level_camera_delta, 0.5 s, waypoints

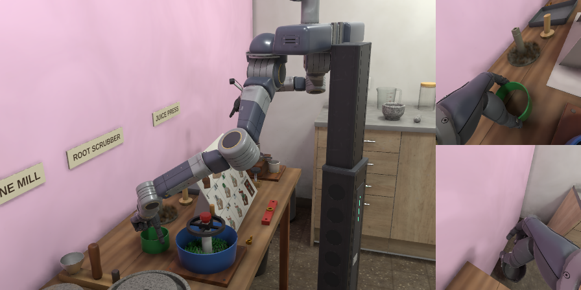R 59 473 2034, -53 84 12, 22 0 98, 18, tips 15 23 124, 15 70 125, 6 43 74, -10 40 66, -22 39 60. L -239 675 1160, 17 98 12, 60 0 -80, 91, tips 15 5 125, 24 -102 126, 6 -100 125, -10 -40 60, -21 -40 54. Base. Camera 725, -1 30 95, 100 4 0

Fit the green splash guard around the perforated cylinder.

R500500500500500500499t499500500i500500500m499500500l500500500 L512425530500503500485t500484502i499509502m500506500r499498497l500499497 B500500500
